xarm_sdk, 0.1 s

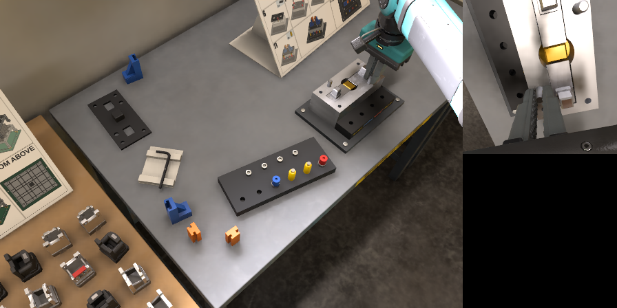R 561 -556 95, 0 0 -100, 98 -21 0, 9. Camera 428 200 823, 32 -44 -84, -81 -59 0
arm.set_servo_cartesian([561.2, -555.6, 95.2, 179.8, -0.1, 77.6])
arm.set_gripper_position(67)

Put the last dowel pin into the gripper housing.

arm.set_servo_cartesian([561.6, -555.8, 89.1, 179.7, -0.1, 77.6])
arm.set_gripper_position(0)
